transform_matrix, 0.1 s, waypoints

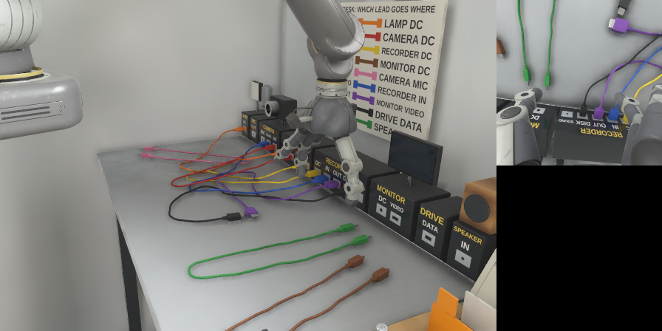R 548 -307 939, 0 2 -100, 18 98 2, 136, tips 0 -81 177, 30 125 157, 0 78 179, -30 125 157. Base. Camera -112 -824 1267, 62 71 -34, 75 -66 0
matrix: -0.984 0.177 0.002 0.548 0.177 0.984 0.017 -0.307 0.001 0.017 -1.000 0.939; gripper: 0.136; thumb: 0.000 -0.081 0.177; index: 0.030 0.125 0.157; middle: 0.000 0.078 0.179; ring: -0.030 0.125 0.157
base: 0.000 0.000 0.000

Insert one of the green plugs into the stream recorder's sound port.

matrix: -0.995 0.103 0.001 0.539 0.103 0.995 0.017 -0.346 0.001 0.017 -1.000 0.938; gripper: 0.119; thumb: 0.000 -0.074 0.176; middle: 0.000 0.067 0.178; ring: -0.030 0.126 0.156
